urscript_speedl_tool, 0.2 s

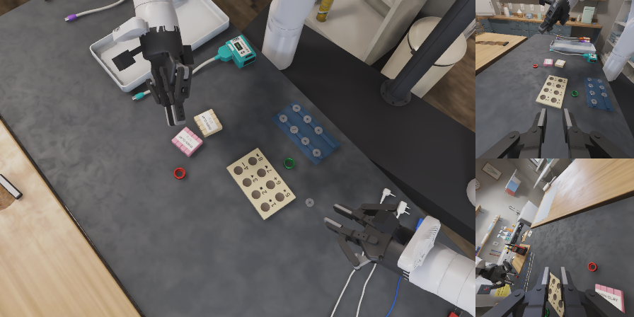R -83 642 342, 20 46 -87, -61 75 26, 15. L 228 682 150, -64 54 55, 63 -5 77, 24. Camera 819, 5 93 36, 100 -6 0

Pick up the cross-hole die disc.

speedl(in_tool([-0.016, -0.086, 0.211, 0.52, -0.22, 0.37]), a=5) # right
rq_move(210) # right
speedl(in_tool([-0.059, 0.026, 0.100, -0.40, 0.18, 0.32]), a=5) # left
rq_move(183) # left
